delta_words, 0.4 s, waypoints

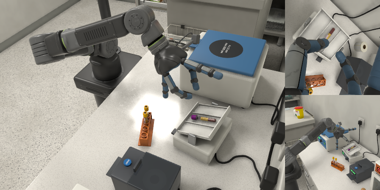R 99 522 559, 54 74 -40, -60 0 -80, 25, tips 0 -21 146, 114 0 130, 0 20 146, -114 0 130. Camera 1628, -6 69 73, 100 9 0

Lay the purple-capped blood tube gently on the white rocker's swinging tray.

R left 9 up 14 away 7 tipright 1 close 1t500500500i501500500m501500500r499500499
